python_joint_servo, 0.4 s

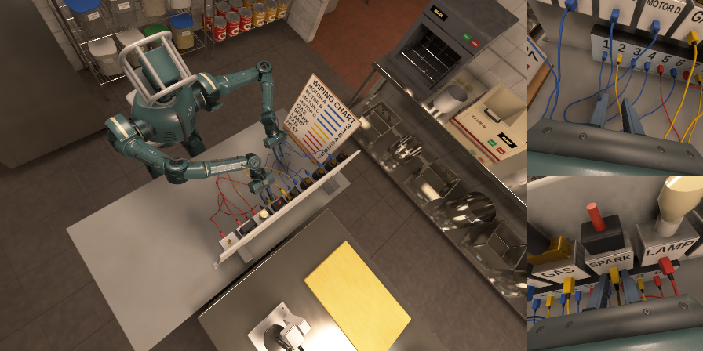R joints 107 -10 -104 58 67 -71 80, 635 98 178, 73 -5 -68, -7 -100 0, 23. L joints 105 82 -103 125 59 -56 49, 497 331 130, 73 -6 -68, -8 -100 0, 24. Torso joints 332. Base. Camera 744 -321 1267, -18 40 -90, 67 72 19
right.servo_j([1.865, -0.176, -1.823, 1.019, 1.164, -1.241, 1.397])
right.gripper.move(0.023)
left.servo_j([1.841, 1.425, -1.805, 2.180, 1.037, -0.969, 0.855])
left.gripper.move(0.024)
torso.move(0.332)
base.move(0.000, 0.000, 0.000)

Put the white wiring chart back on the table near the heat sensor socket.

right.servo_j([1.885, -0.153, -1.815, 1.102, 1.159, -1.275, 1.447])
right.gripper.move(0.024)
left.servo_j([1.841, 1.425, -1.805, 2.181, 1.036, -0.969, 0.856])
